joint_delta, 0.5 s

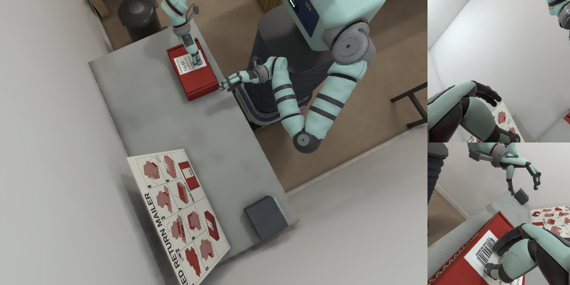R joints 67 49 -45 98 117 -84 -10, 507 -80 875, 0 2 -100, 2 100 2, 24, tips 13 22 104, 18 58 105, 3 58 105. L joints 61 52 -81 142 87 131 -139, 466 120 951, 88 1 -47, -47 -1 -88, 60, tips 12 -3 104, 18 -75 105, 3 -76 106. Torso joints 177. Base. Camera 660 413 1772, -8 -16 -98, -90 44 0

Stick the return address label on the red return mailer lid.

R552447501336539458419502t500499500i500500500m500501500 L500500500500500500500501t500500500i500500500m500500500 B500500500
